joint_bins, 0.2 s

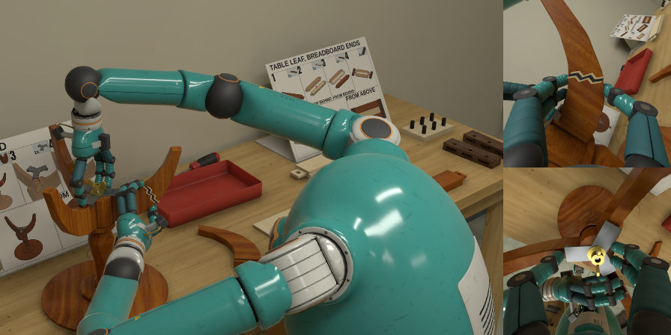R joints 120 26 -69 49 95 -103 138, 586 1 277, 0 0 -100, 3 -100 0, 69, tips 0 -44 145, 12 43 147, -12 43 147. L joints 72 54 -67 109 -120 -17 -140, 500 -60 243, 29 -94 17, -45 -29 -85, 45, tips 0 29 145, 12 -32 147, -12 -35 146. Torso joints 437. Base. Camera -275 1292 1122, 33 -83 -46, -93 -37 1

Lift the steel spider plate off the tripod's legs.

128 128 128 128 128 128 128 122 128 134 128 128 122 128 128 122 128 128 128 128 128 128 128 128 62 128 128 128 128 128 128 128 128 128 128 128 128 128
